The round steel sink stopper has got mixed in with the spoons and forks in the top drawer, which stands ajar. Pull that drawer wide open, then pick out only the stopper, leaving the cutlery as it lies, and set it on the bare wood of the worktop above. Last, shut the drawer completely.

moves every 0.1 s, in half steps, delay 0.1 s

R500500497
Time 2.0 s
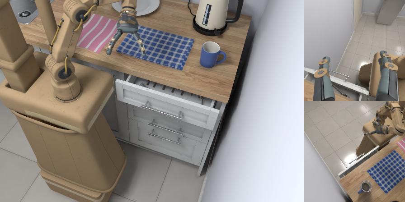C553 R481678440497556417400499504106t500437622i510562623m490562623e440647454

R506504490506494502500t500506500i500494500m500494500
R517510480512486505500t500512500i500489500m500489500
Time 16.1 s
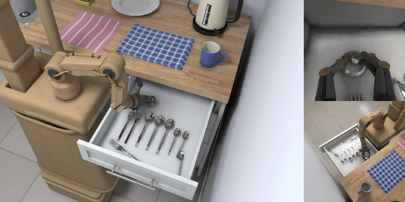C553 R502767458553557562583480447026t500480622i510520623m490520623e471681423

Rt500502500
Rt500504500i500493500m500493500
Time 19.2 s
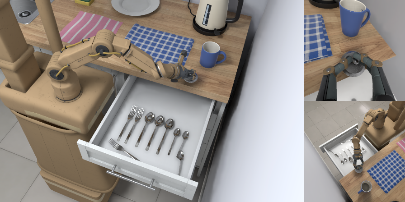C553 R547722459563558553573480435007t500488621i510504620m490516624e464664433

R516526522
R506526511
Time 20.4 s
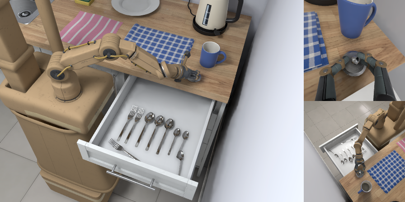C553 R551729464564557552572480434024t500480622i510514621m490522623e468670436

Ri500505501
Ri500503501
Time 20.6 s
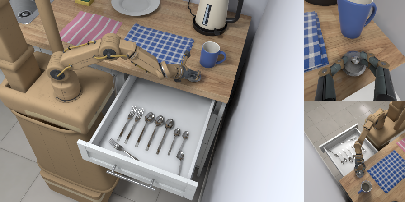C553 R551729464564557552572480434028t500478622i510519622m490522623e468670436

hold
hold
R492482493
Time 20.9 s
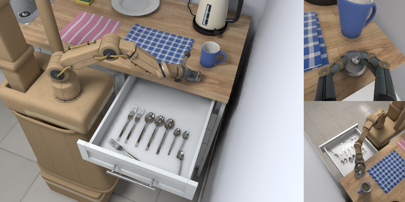C553 R551729464564557552572480434030t500477623i510521623m490522623e468670436

R483464483500500503500
R472458465502500504500
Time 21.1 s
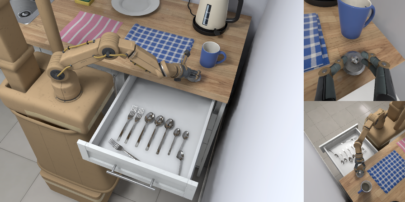C553 R550726464563557552572480434030t500477623i510521623m490522623e468669436

R464464444505498507500t500504500i500497500m500497500
R455480415508500509500t500506500i500495500m500495500
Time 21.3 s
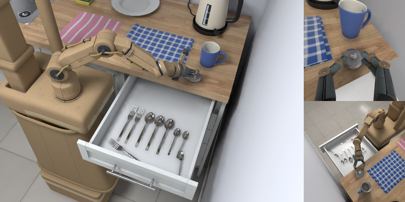C553 R547722459562558553573482434030t500477623i510521623m490522623e465665434

R447496390506502511500t500506500i500495500m500495500
R445508377506502511500t500506500i500495500m500495500
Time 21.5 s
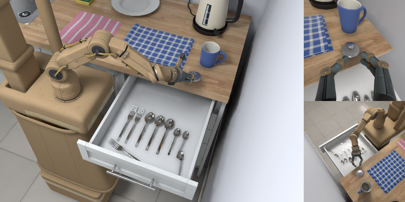C553 R541720449561558554573486433023t500481623i510518623m490519623e462662430

R444516376506504511500t500506500i500495500m500495500
R440520378505506510500t500506500i500495500m500495500
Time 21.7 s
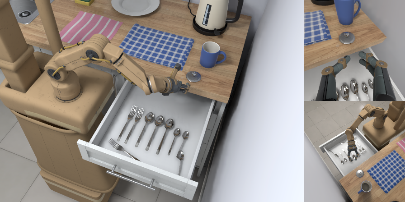C553 R535721436559559555573491432017t500485623i510516623m490516623e459661423

R437520378503508508500t500506500i500495500m500495500
R434520381502508507500t500506500i500495500m500495500
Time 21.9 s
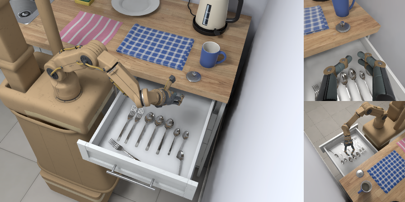C553 R529723422559560555571494430010t500488623i510513623m490514623e457661416

R430520383502510507500t500506500i500495500m500495500
R427522383502512507500t500505500i500495500m500495500
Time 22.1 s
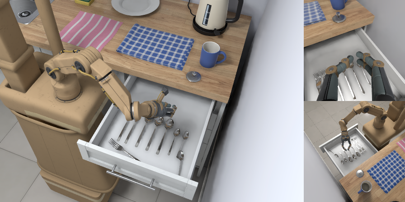C553 R521725410559560553569496427004t500492623i510510623m490511623e454662410

R425522386500512506500i500495500m500495500
R422522389499514504500i500495500m500495500
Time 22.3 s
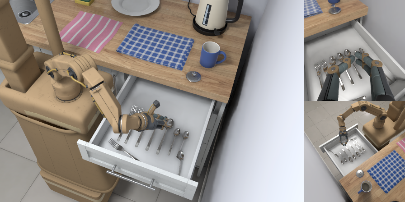C553 R513727397561561551565498424000t500495623i510507623m490508623e450664404

R419522392499516504500t500503498i500498499m500498499
R415524394499516504500t500507497i500495498m500495498
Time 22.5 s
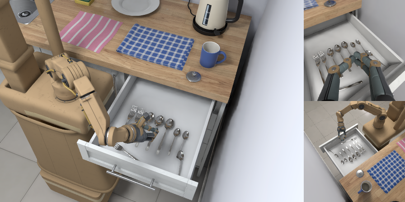C553 R505729385563562548561499421000t500496623i510505624m490505623e445667398

R415530396497516503500t500511494i500492496m500493496
R419542405496518505500m500492497
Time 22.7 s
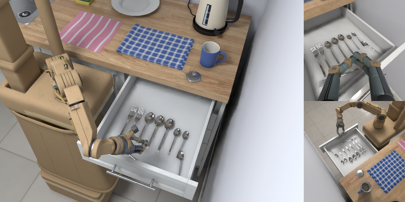C553 R495732374565562544556499417000t500498622i510504623m490505623e440670393

R427556420498518506500t500502499i500498499m500498499
R448564444499512504500t500501500m500499500
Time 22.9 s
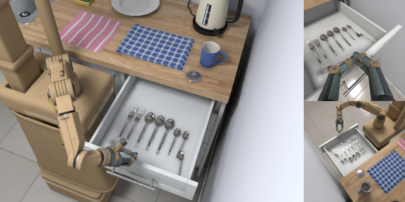C553 R487737364567563539551499414000t500499621i510503623m490504622e435675388

R472568468499508502500
R491566492t500502499
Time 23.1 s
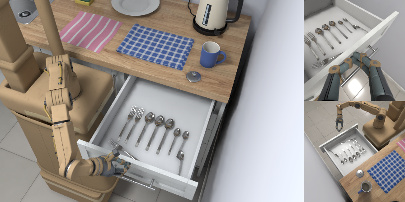C553 R482744359568564537548500412000t500498622i510504623m490504623e432682385

R502556507
R508534518
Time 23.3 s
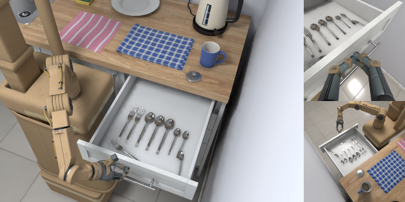C553 R481751359568564536546500411000t500498622i510504623m490505623e431686383

R512514526500500500500
R515504540501496498500
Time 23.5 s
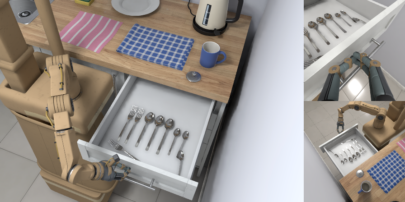C553 R483754362568564535546500411000t500498622i510504623m490504623e433686384

R522502557501492498500
R534502583504488498500t500504498i500495498m500497498
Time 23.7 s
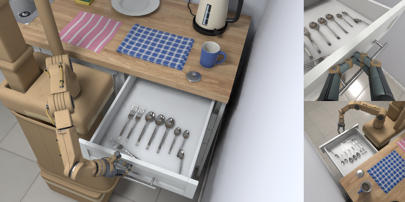C553 R484754365568563537548500412000t500499621i510506623m490505623e433685384

R542504604505484497500
R547506616504482495500
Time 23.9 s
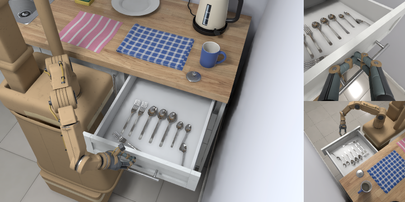C553 R487754375567562541552500414000t500499621i510506623m490505623e436681386

R546506620504480495500
R545504619507480495500
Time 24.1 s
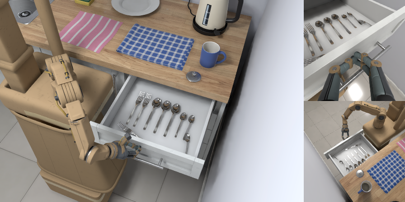C553 R492755387565560546557500418000t500499621i510506623m490505622e440678389

R544504616507482495500
R544504616505482494500
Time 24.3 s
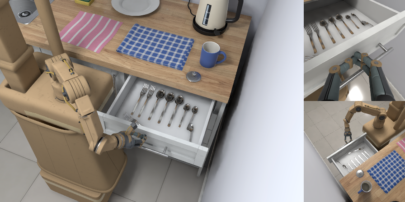C553 R498755403562558553564501423000t500499621i510506623m490505622e448676394

R544506616505482494500t500503499m500496499
R544506616505482494500t500501500i500496499m500498500
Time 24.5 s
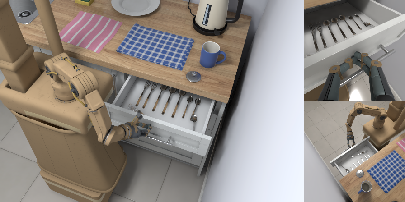C553 R502756413561556556568501426000t500499621i510506623m490505622e451675397

R544504616505482494500
R544504616505482494500t500501499
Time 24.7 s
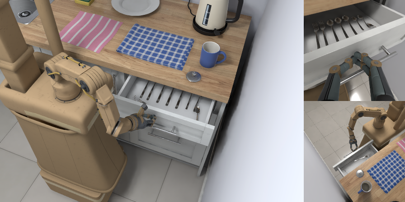C553 R506756425558554561572501431000t500499621i510506623m490505623e457676402

R544504613505482494500t500501499m500498499
R543504609505482494500
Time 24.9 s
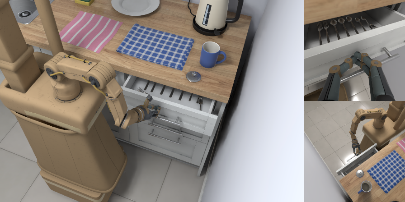C553 R512757441554551567578500437000t500498621i510506623m490505623e465678412

R539504604504484495500
R534502586503492497500
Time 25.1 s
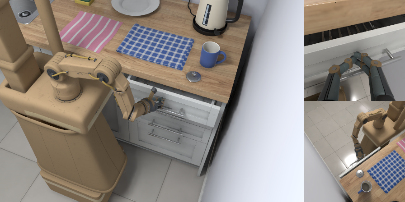C553 R515757450551550570581500441000t500498621i510506623m490505623e467679416

R527500566
R519498546
